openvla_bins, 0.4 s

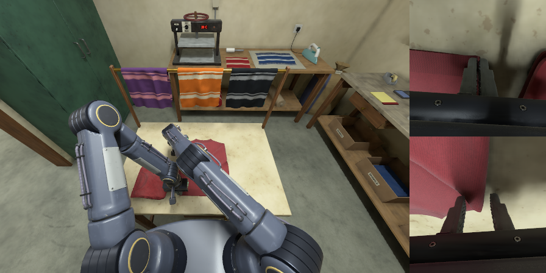R -139 55 961, 12 34 93, -99 7 11, 33. L -128 286 782, 5 64 76, -100 2 5, 3. Base. Head 0 50. Camera 1600, 0 -64 -77

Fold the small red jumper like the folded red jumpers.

130 132 132 128 128 128 45 128 128 128 128 128 128 11 128 128 128 128 128
